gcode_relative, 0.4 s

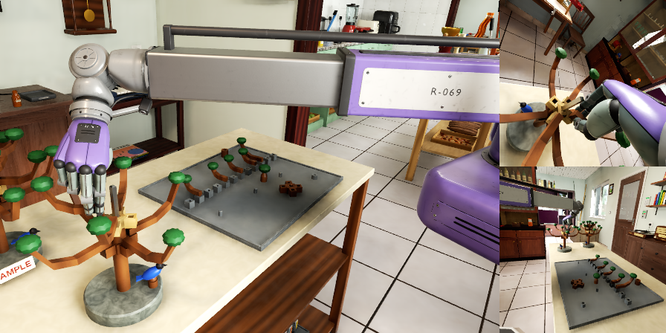R 440 642 203, 1 12 -99, -92 39 3, 7, tips 16 37 122, 23 59 122, 7 58 123, -8 29 63, -17 31 56. Base. Camera -132 765 531, 72 -55 -42, -59 -81 5

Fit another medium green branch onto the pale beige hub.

G91 G1 X-0.8 Y0.3 Z-6.9 A0.0 B0.0 C0.0 S0.0
